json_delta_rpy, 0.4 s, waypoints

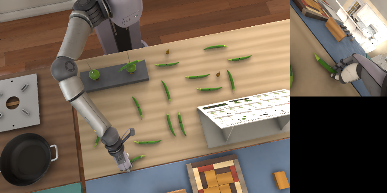R 639 -326 13, 6 6 -100, 98 -20 5, 6, tips 12 28 105, 21 46 106, 6 48 105, -8 34 52. Base. Camera 738 -259 1109, -28 13 -95, 51 86 -3

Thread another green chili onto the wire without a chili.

{"arm": {"position": {"x": -7.3, "y": -13.7, "z": 36.1}, "rotation": {"roll": -0.1, "pitch": -0.2, "yaw": 0.4}, "grip": 0.00, "thumb": {"thumb_x": 1.9, "thumb_y": 16.1, "thumb_z": -5.3}, "index": {"index_x": -2.2, "index_y": -9.1, "index_z": -3.9}, "middle": {"middle_x": -0.6, "middle_y": -5.3, "middle_z": -2.6}, "ring": {"ring_x": 0.0, "ring_y": 0.0, "ring_z": -2.7}}, "base": {"forward": 0.0, "left": -0.1, "turn_left": 0.0}}
